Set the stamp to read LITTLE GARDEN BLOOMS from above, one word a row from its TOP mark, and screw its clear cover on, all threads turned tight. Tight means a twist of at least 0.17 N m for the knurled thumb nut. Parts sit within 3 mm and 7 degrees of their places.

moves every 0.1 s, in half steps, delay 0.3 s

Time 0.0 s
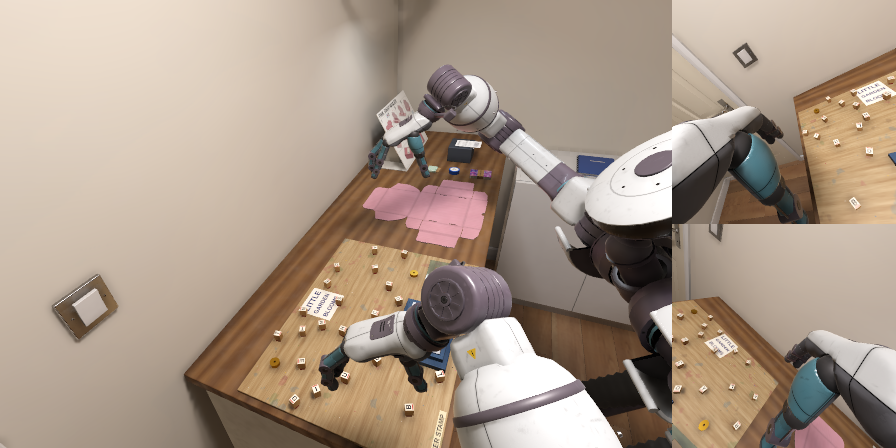C534 R535618487499600500402499518119t521486652i530630654m506630655e631622554 L505643343501600501598499482119t522514652i530370654m506370654e565639241

hold
R500496500 L500496500
R500488500e487504499 L500486500e491506507
R503476499e482500497 L502474501e489504511
R503466499e484490498 L500466500e491492511
R502456501e484478496 L500458500e494482510
R500448500e483472493 L503450499500500500500e493476512
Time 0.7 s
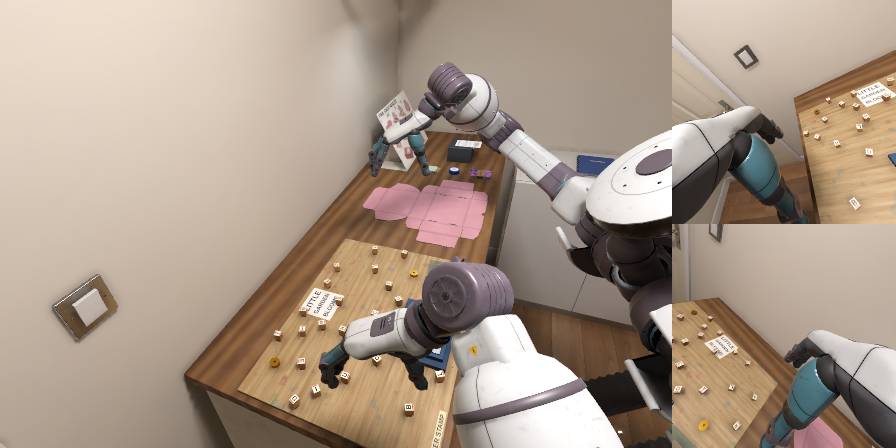C534 R535615487499600500402499518119t521486652i530630654m506630655e629622554 L505640343500600501598500482119t522514652i530370654m506370654e564639242

R501442498e480468492 L502442501e489472517
R500446500502500501500e485468494 L500444500e489470515
R497450501e490466494 L498450499e493470512
R500454500500500500500e493466495 L500456500e496468509
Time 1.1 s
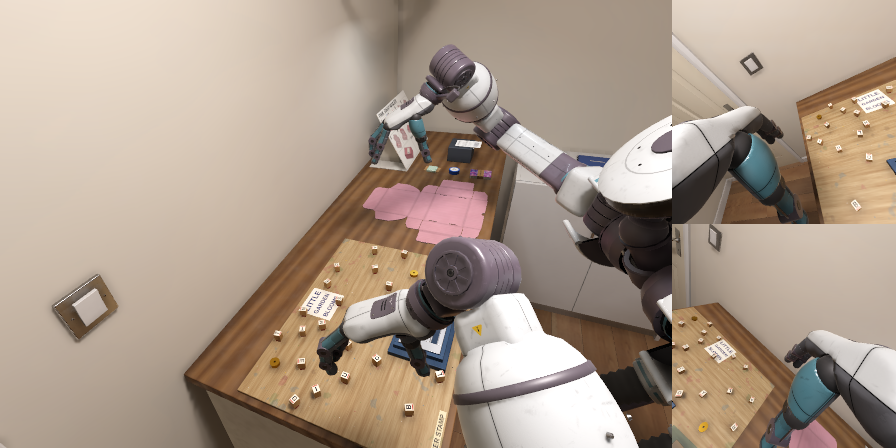C534 R536604487499600500402499518119t521486652i530630654m506630655e625616552 L505629343500600501598500482119t522514652i530370654m506370654e562634245

R501456498e495466496 L500458500e497468507
R500460500e495468496 L502460501e497470507
R500464500e497470497 L502462501e500472506
R500458500e495466496 L499456502e499468508
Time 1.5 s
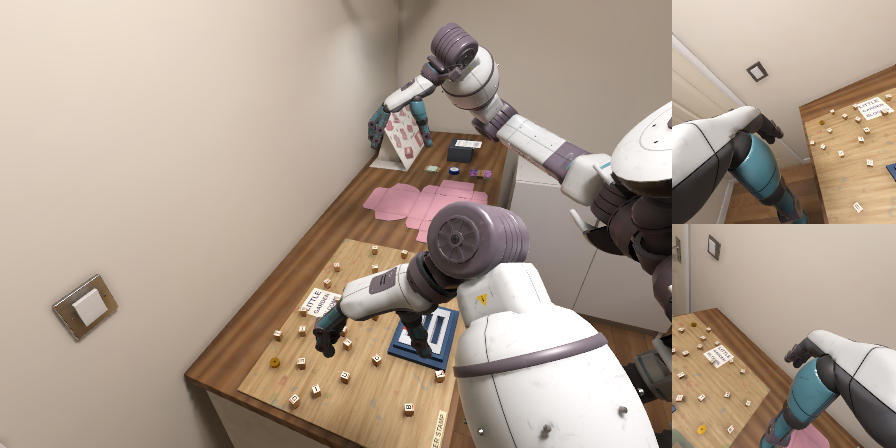C534 R536593487499600500402499518119t521486652i530630654m506630655e623608551 L505618343500600501598500482119t522514652i530370654m506370654e560627247

R500454500e497462497 L500456500e500466506
R500454500e498462495 L500456500499500502500e500464506
R500462500e499468497 L500462500e500470506
R500464500e499470497 L500464500e500472506
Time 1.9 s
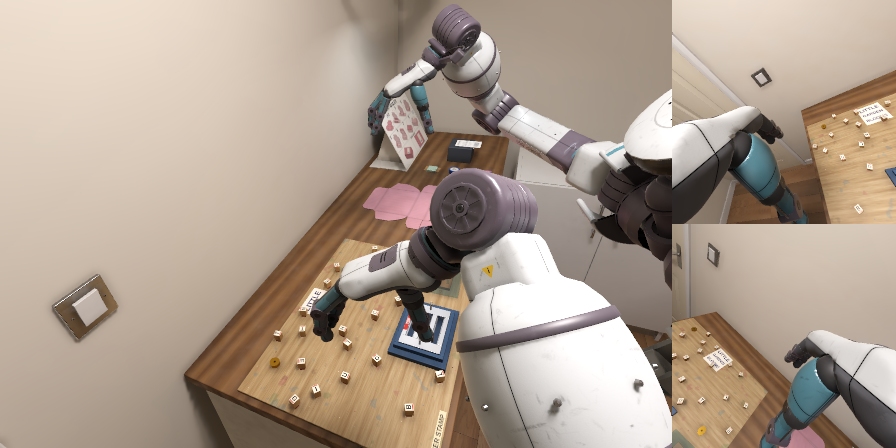C534 R536584487499600500402499518119t521486652i530630654m506630655e622601550 L505609343500600501598500482119t522514652i530370654m506370654e560620249

R500466500e500470496 L500464500e502472505
R500462500e500466496 L500462500e501470507
R500462500e502466496 L500462500e501470507
R498470499e500472496 L500470500e501476509
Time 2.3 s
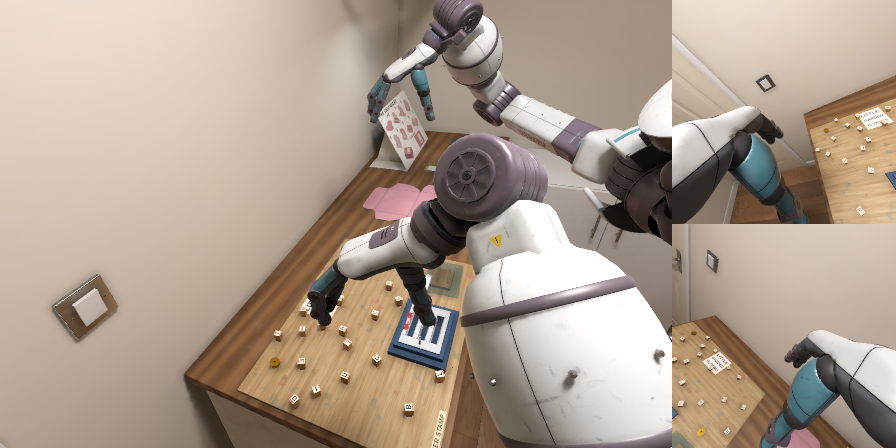C534 R536576487499600500402499518119t521486652i530630654m506630655e622594549 L505601343499600501598501482119t522514652i530370654m506370654e560613250

R498480499e503478497 L497480501501500498500e503482508
R496490500e505484498 Le507490505
R496500500e503496499 L497502501
hold
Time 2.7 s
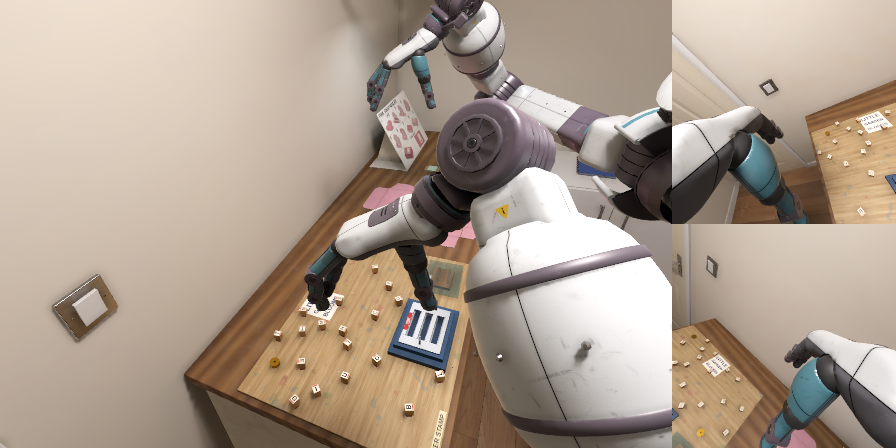C534 R536569487499600500402499518119t521486652i530630654m506630655e622587548 L505594343500600501598500482119t522514652i530370654m506370654e561608252

hold
R502494501500500500500 L500492500500500500500
hold
hold
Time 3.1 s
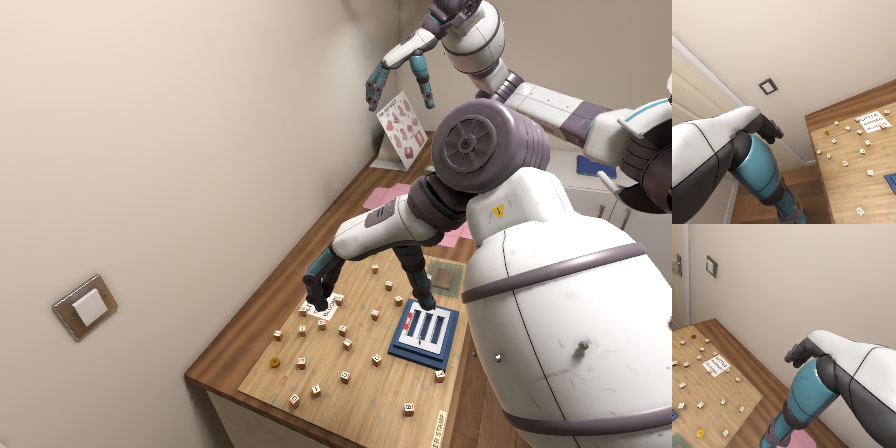C534 R535570487499600500402499518119t521486652i530630654m506630655e623587548 L504595343500600501598500482119t522514652i530370654m506370654e561608252

B499497500
B499492500
B498488500
B497484500
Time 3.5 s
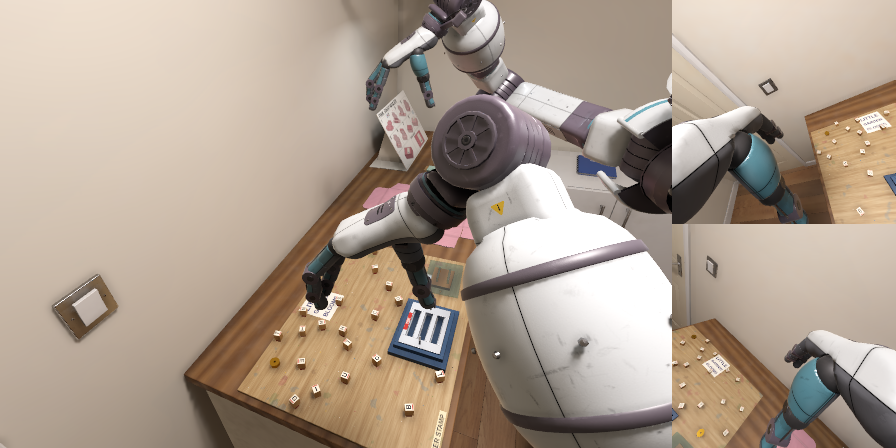C534 R535569487499600500402499518119t521486652i530630654m506630655e623587549 L504594343501600501598500482119t522514652i530370654m506370654e561608253

L502498505 B497480500
B496476500
B496473500
B495471500
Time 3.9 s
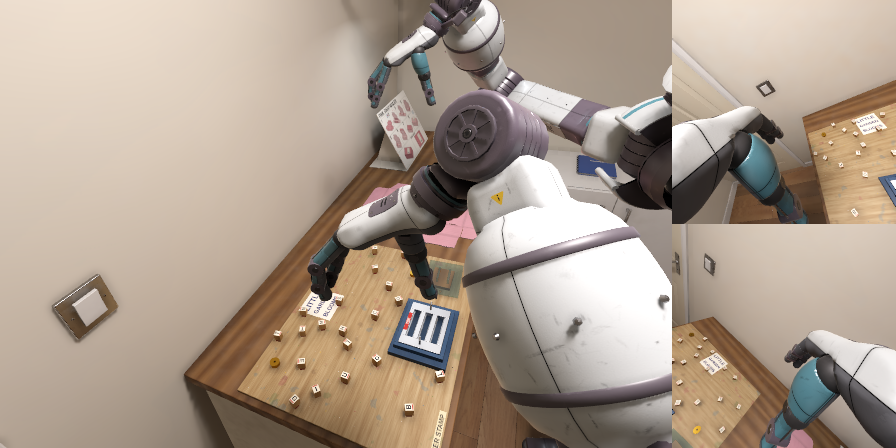C534 R538569494499600500402499518119t521486652i530630654m506630655e625587555 L507594350501600501598500482119t522514652i530370654m506370654e564608259

B495468500
B494466500
B494464501
B494463501
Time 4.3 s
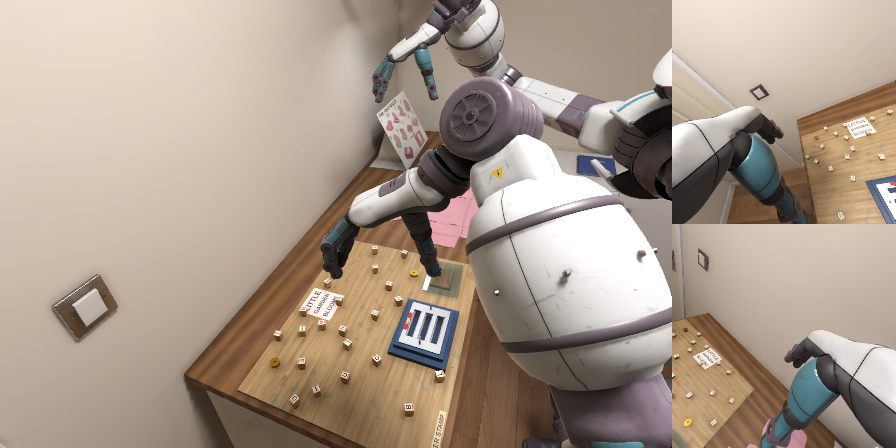C534 R542569506499600500402499518119t521486652i530630654m506630655e629587567 L511594362501600501598500482119t522514652i530370654m506370654e568608271

B494462500
L500500500 B494462500
B494463500
B494464500
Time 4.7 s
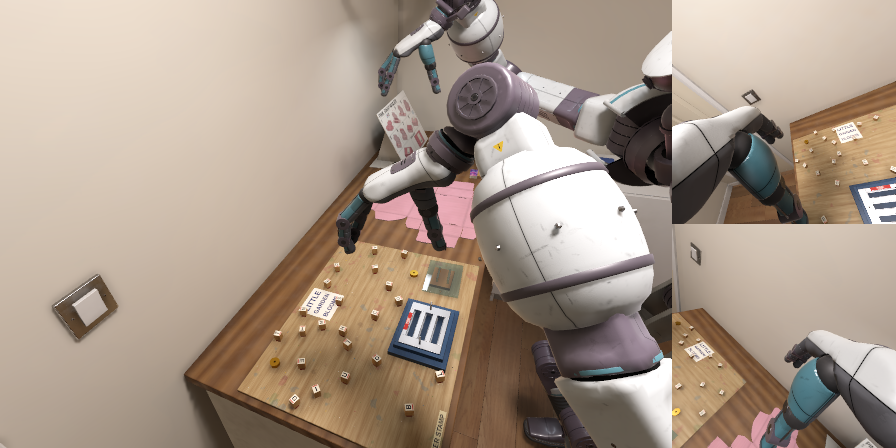C534 R547569521499600500402499518119t521486652i530630654m506630655e635587583 L517594377501600501598500482119t522514652i530370654m506370654e574608286

B494466500
B494467500
B495469500
B495472500
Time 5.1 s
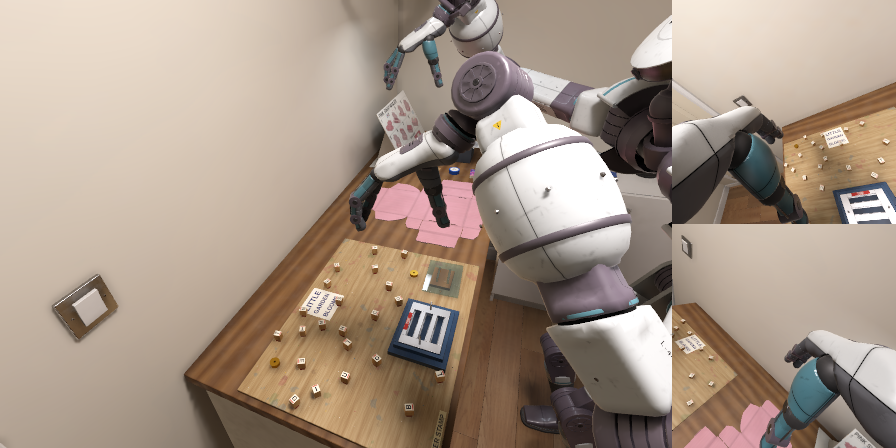C534 R553569537499600500402499518119t521486652i530630654m506630655e640587598 L522594392501600501598500482119t522514652i530370654m506370654e579608301

B496476500
B497479500
B497483500
B497487500
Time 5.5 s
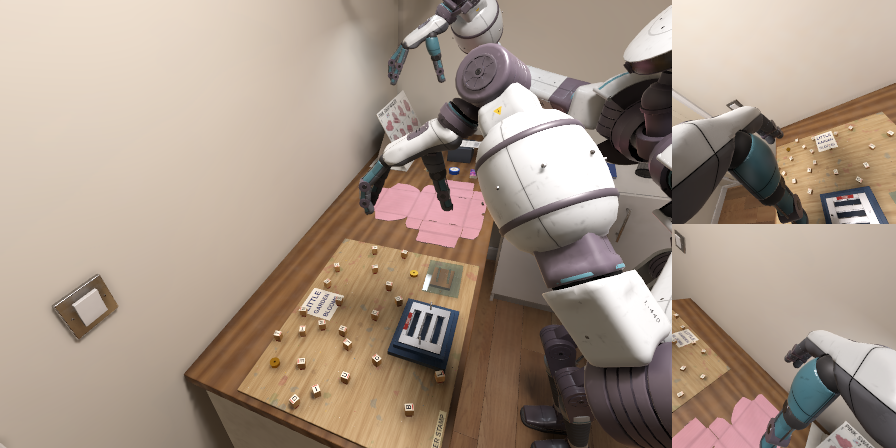C534 R557569549499600500402499518119t521486652i530630654m506630655e644587610 L527594405501600501598500482119t522514652i530370654m506370654e584608313

B498491500
B500495500
hold
hold
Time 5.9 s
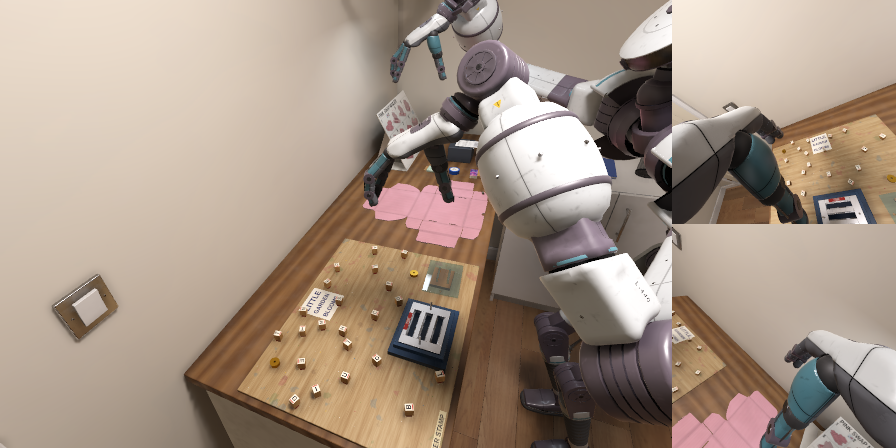C534 R559569555499600500402499518119t521486652i530630654m506630655e647587615 L529594410501600501598500482119t522514652i530370654m506370654e586608319

hold
hold
hold
hold
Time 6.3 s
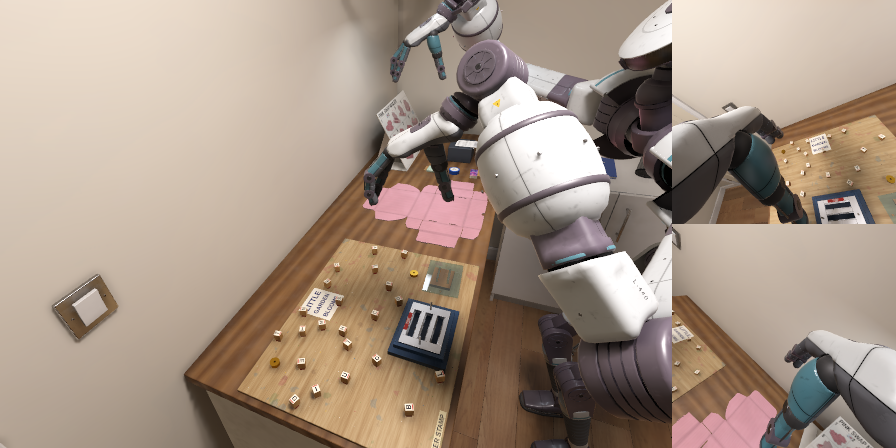C534 R559569554499600500402499518119t521486652i530630654m506630655e646587616 L529594410501600501598499482119t522514652i530370654m506370654e586608319

hold
hold
hold
hold
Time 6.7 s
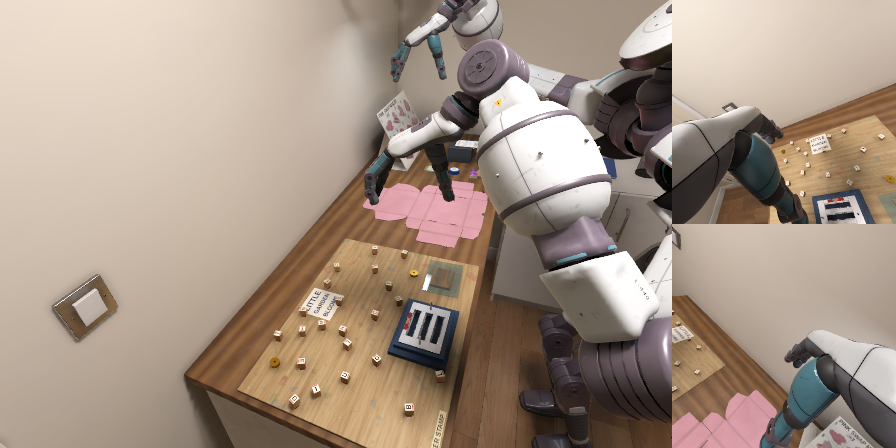C534 R559569555499600500402499518119t521486652i530630654m506630655e647587616 L529594410501600501598500482119t522514652i530370654m506370654e586608319

Lm500501500
Li498500500m500518500
Li495500500m500550485
Li493500499m502567457
Li494500499m503555442
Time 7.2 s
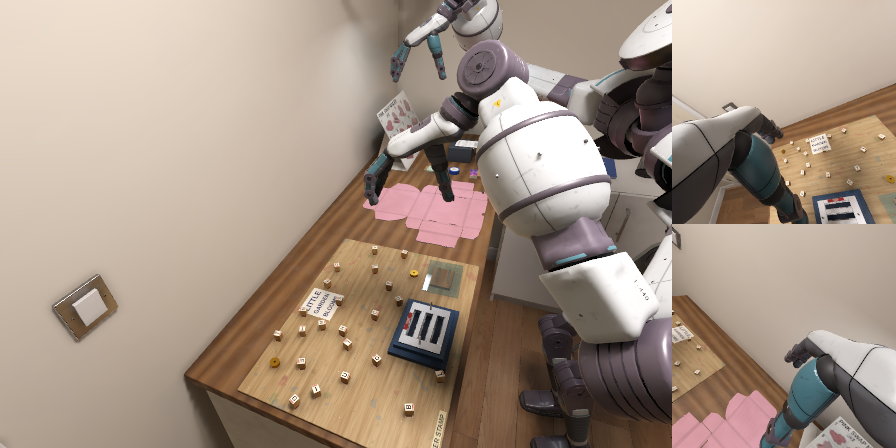C534 R559569555499600500402499518119t521486652i530630654m506630655e647587616 L529594410501600501598500482119t522514652i530370654m506371654e586608319

Lm503526455
Lm501507478
Lm500501493
hold
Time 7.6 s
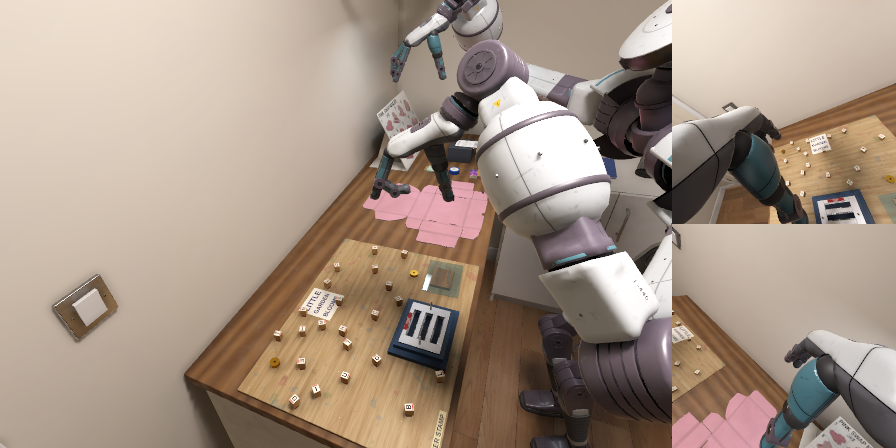C534 R559569555499600500402499518119t521486652i530630654m506630655e647587616 L529594410501600501598500482087t522514652i523371653m508443606e586608319

hold
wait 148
L500484500t500497501i500510502e502476494
L498470504500506500500t500494501i500514502e504456491
L494474526500536500500t500491501i500515501e507456488
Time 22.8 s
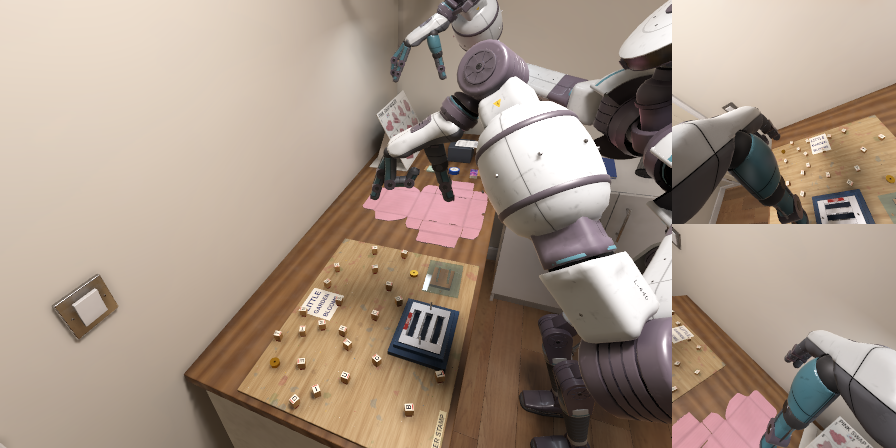C534 R559569555499600500402499518119t521486652i530630654m506630655e647587616 L529594410501600501598500482086t522514652i522371653m508445593e586608319

L488492551500566500500t500489500i500512500e493486506
L482498560500580500500t499489500i499511500e476510527
L479504563500584500500t499489500i499511496e466522540
L478502564502586501500t500489500i501511490e459520552
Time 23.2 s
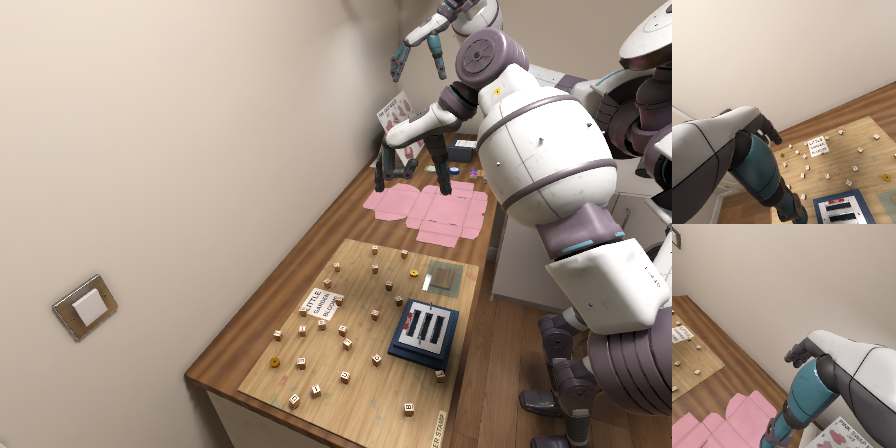C534 R559569555499600500402499518119t521486652i530630654m506630655e647587616 L528589414501600500594499465070t522506653i522386654m508445593e585600319

L482502564503586499500t500490499i502510485
L485500563501584498500t501490494i503509485
L483500562500584500500t502489486i502509490
L482500564500584500500t503489482i502509496
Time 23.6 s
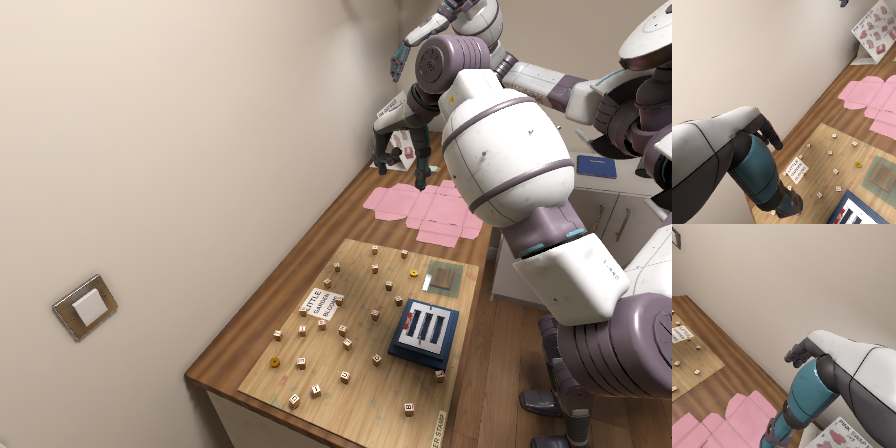C534 R559569555499600500402499518119t521486652i530630654m506630655e646587616 L524590427500600499554499416049t521493653i522401648m508445593e576604330

L482502564500582500500t501491486i501508499e447490602
L482502564500582500500t501491492e459456585
L485504563498584499500t500491498e468426573
L486520559498582499500t500501502e474418569
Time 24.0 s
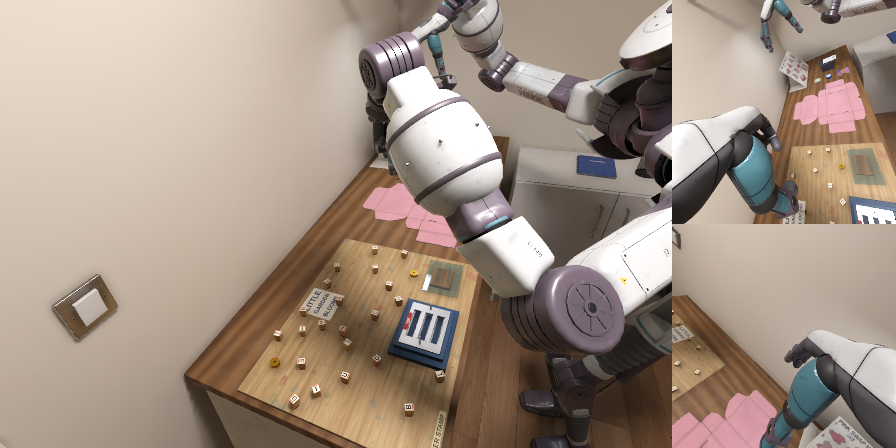C534 R559569555499600500402499518119t521486652i530630654m506630655e647587616 L520589441500600500494500400029t524478638i525413635m508445593e564605351

L485542557500576500500t500498501i501506498m500500497e479430567
L485560548500564500500t500499499i500501500m500501500e485450559
L487572538499552502500t500494498m500500501e489472547
L490576529499540502500t500495498i500501500m500500501e491492537
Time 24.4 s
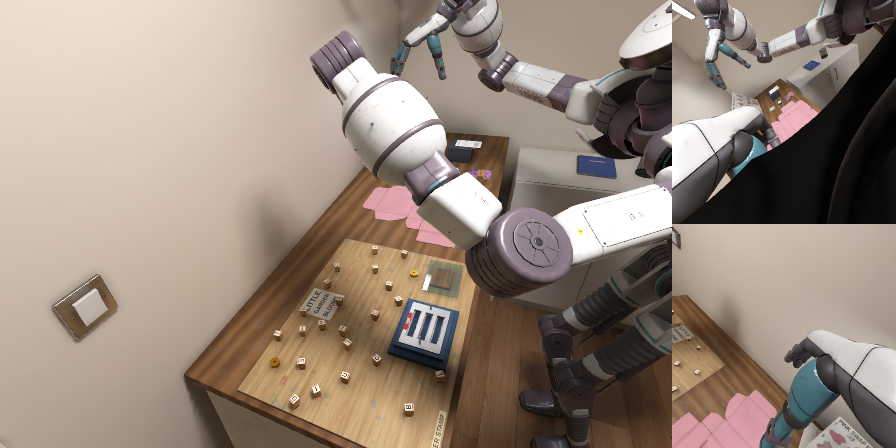C534 R559569555499600500402499518119t521486652i530630654m506630655e647587616 L516593454501600500437501423021t524472635i526417635m508445593e558589367

L494576521500532500500t501492497i501506497m500500496e495498528
L495576517502528501500t500499500i500499500m500500501e495502522
L495576517501524503500m500500501e496514520
L496580516500520500500i499495502e496532520
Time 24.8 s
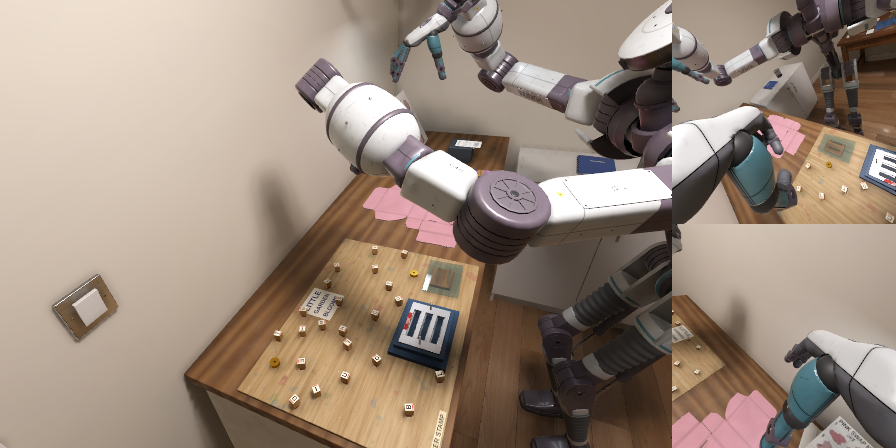C534 R559569555499600500402499518119t521486652i530630654m506630655e646587616 L514609462501600500413501451014t524467633i526419635m508446593e556586376

L495578513500516500500e494536519
L495580511500514500500e495536517
L496578509499512502500
L499576508499512502500
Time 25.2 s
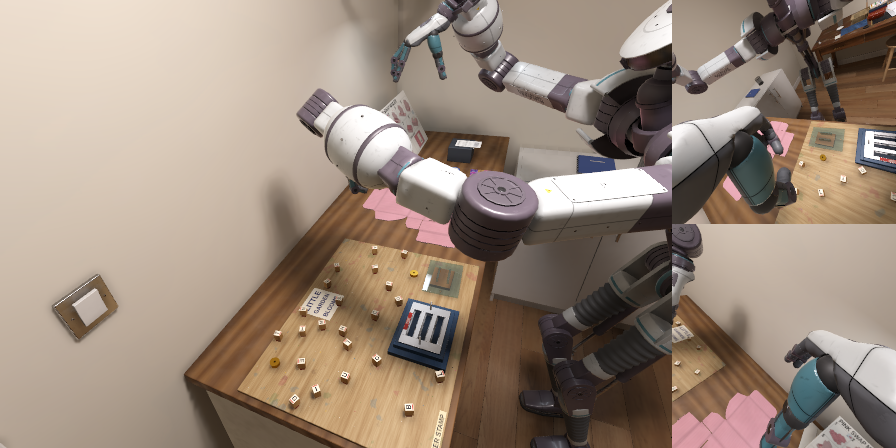C534 R559569555499600500402499518119t521486652i530630654m506630655e647587616 L513626466501600501406501467014t524466633i526417635m508446593e555591380

L500578506500510500500
L500578506500508500500e500534511
L498578506500506500500e500530511
L498578506500506500500e502532512
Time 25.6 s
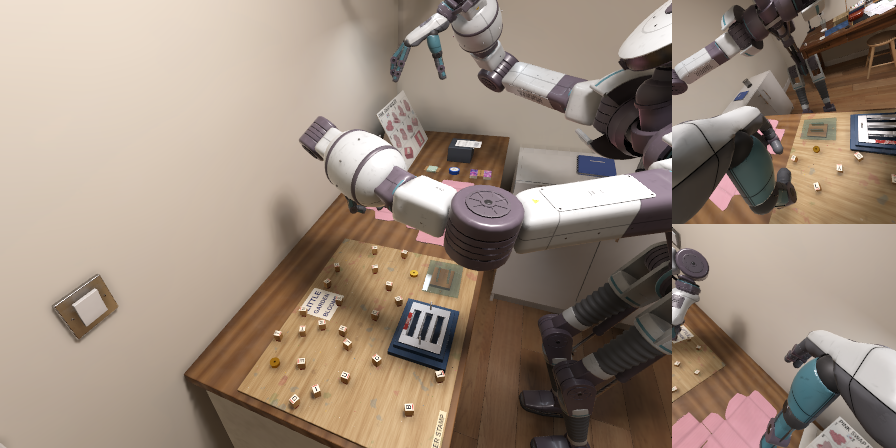C534 R559569555499600500402499518119t521486652i530630654m506630655e646587616 L512644468500600500403500476015t524466633i526417635m508446593e554600384

L498580504500506500500e503536510
L498578504e503536508
L501578503499502502500e503536508
L499576502e505534509
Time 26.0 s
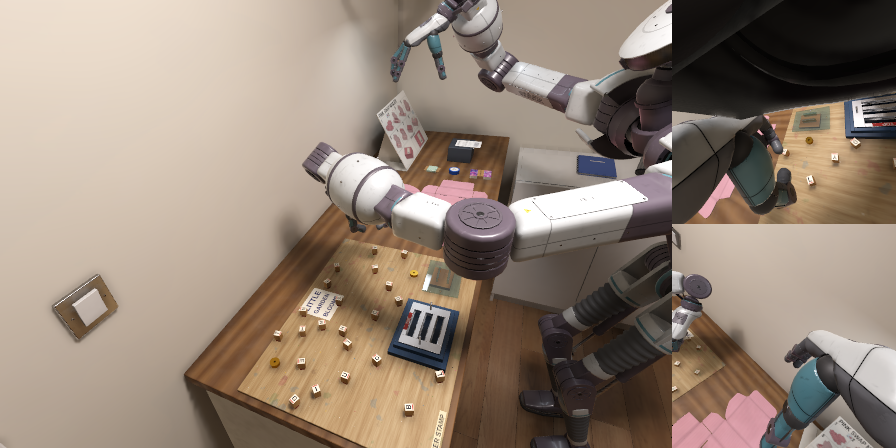C534 R559569555499600500402499518119t521486652i530630654m506630655e647587616 L512661469501600500402501481015t524466633i526417635m508446593e554607386

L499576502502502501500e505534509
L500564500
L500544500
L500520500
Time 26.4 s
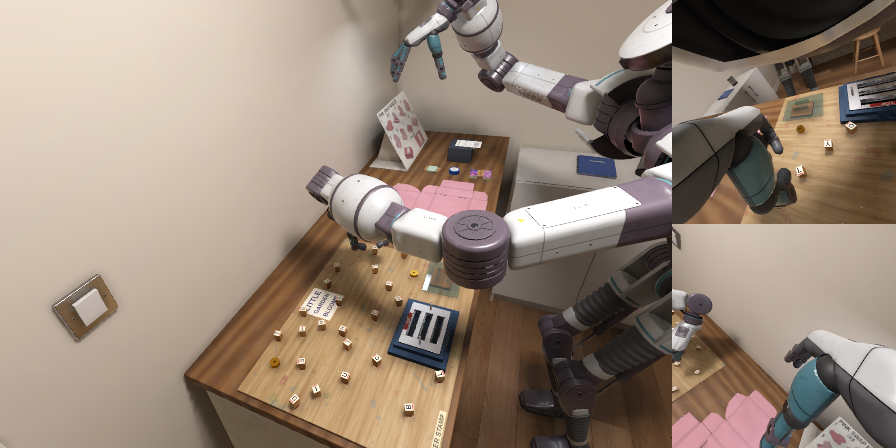C534 R559569555499600500402499518119t521486652i530630654m506630655e647587616 L512678469500600500402500482015t524466633i526417635m508446593e555615389

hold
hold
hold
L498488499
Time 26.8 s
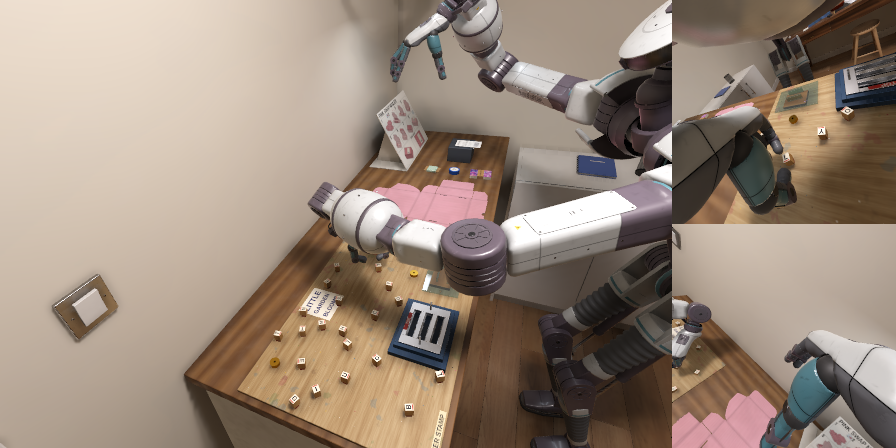C534 R559569555499600500402499518119t521486652i530630654m506630655e647587616 L512686469500600501401501483015t524466633i526417635m508446593e556618389

L503474503
L527472513500490500500
L551482523498478499500e504498463
L559504524500476500500
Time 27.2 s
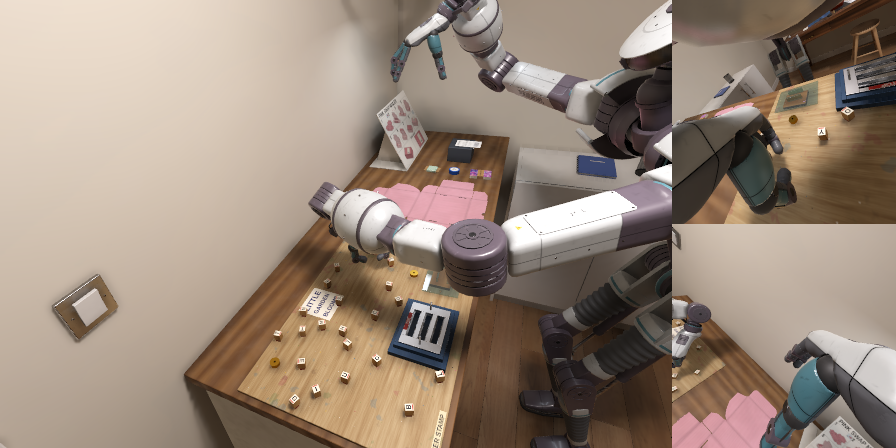C534 R559569555499600500402499518119t521486652i530630654m506630655e647587616 L512684469500600501401500483015t524466633i526417635m508446593e556617388

L554524522500480500500
L531534513501486498500
L510530506
L499518502
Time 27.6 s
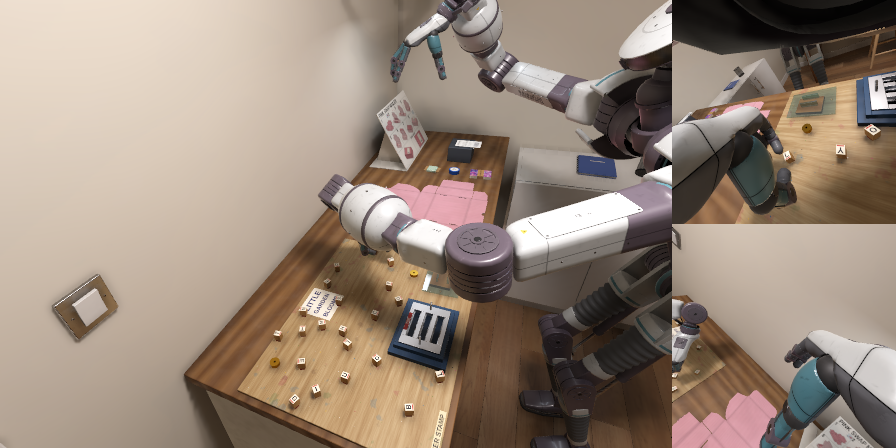C534 R559569555499600500402499518119t521486652i530630654m506630655e647587616 L522683474499600500405499469015t524466633i526417635m508446593e557619381

L500508500
hold
hold
L513510501t500497500i500503500
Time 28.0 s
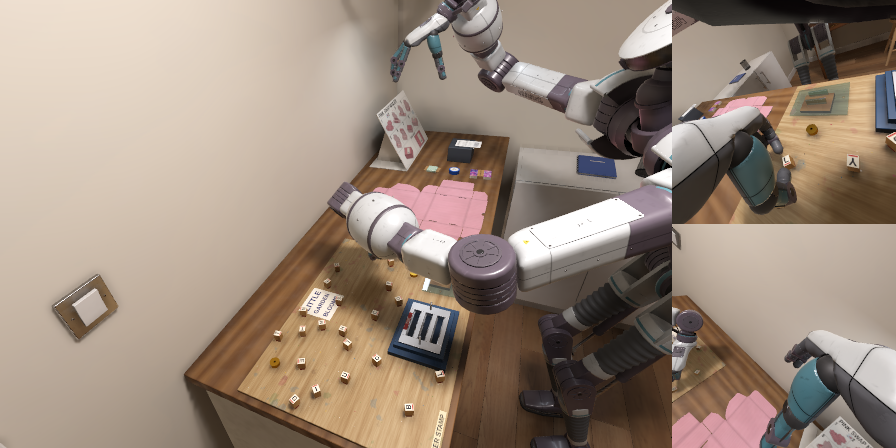C534 R559569555499600500402499518119t521486652i530630654m506630655e646587616 L525688475500600500406500465015t524466633i526417635m508446593e558622381

L523520501500498500500t500497499i500503499m500500499
L519522501t500499500i500501500m500500501e504506491
L504514500i500501500m500500501
L500508500t500497499i500504499m500500498
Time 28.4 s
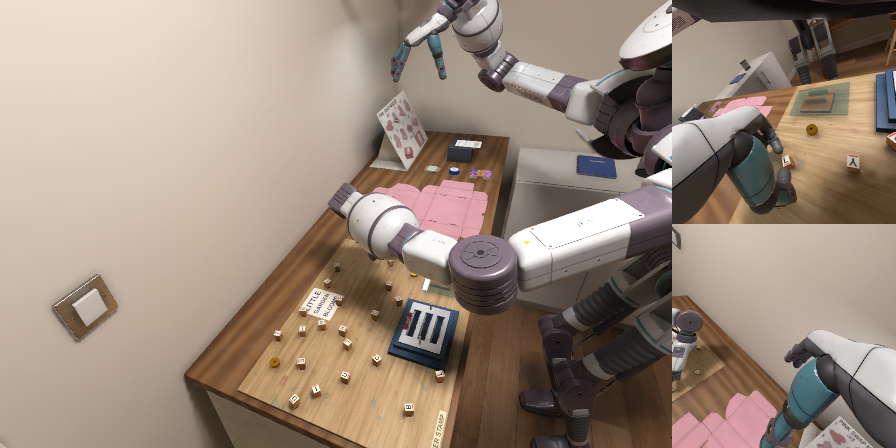C534 R559569555499600500402499518119t521486652i530630654m506630655e647587616 L527689476501600500406501465013t524465633i526418635m508446593e558624380

Lt500499500i500501500m500499500
Lt500498499i500502499m500500499
Lt500501501i500499501m500500501
Lt500500501i500501501
